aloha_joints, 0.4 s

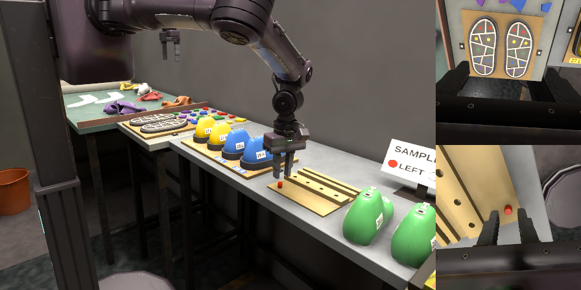R joints 81 73 -107 95 -64 -5 36, 417 -416 58, 0 0 -100, -97 26 0, 26. L joints 143 51 -142 97 -80 29 124, 482 357 328, 0 0 -100, 0 -100 0, 110. Torso joints 870. Base. Camera -178 -926 430, 55 76 -35, 81 -59 0
[2.499, 0.891, -2.483, 1.702, -1.388, 0.507, 2.172, 1.00, 1.407, 1.279, -1.865, 1.663, -1.124, -0.085, 0.629, 0.24, 0.870, 0.000, 0.000, 0.000]

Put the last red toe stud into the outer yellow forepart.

[2.500, 0.891, -2.484, 1.702, -1.388, 0.507, 2.172, 1.00, 1.407, 1.276, -1.864, 1.666, -1.126, -0.087, 0.634, 0.24, 0.870, 0.000, 0.000, 0.000]
